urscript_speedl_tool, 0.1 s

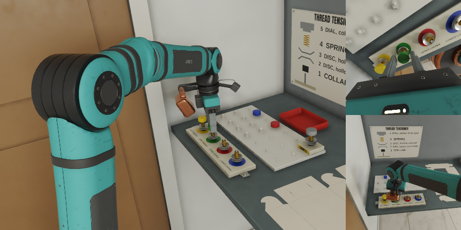R 59 533 993, 0 100 0, 7 0 -100, 37. Camera 600, -6 43 90, 99 14 0

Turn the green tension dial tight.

speedl(in_tool([0.002, 0.000, -0.008, 0.00, -0.01, -1.52]), a=5)
rq_move(169)
